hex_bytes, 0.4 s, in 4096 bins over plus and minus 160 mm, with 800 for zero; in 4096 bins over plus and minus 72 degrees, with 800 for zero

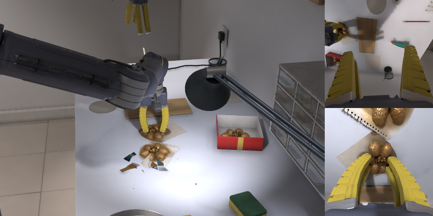R -26 788 1339, 1 100 0, -100 1 -4, 38. L -91 499 1592, 0 100 0, -38 0 92, 110. Camera 805, 0 47 88, 100 0 0

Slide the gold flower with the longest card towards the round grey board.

83BB357FE7F67FE90EAA67FF7FF800800800800002
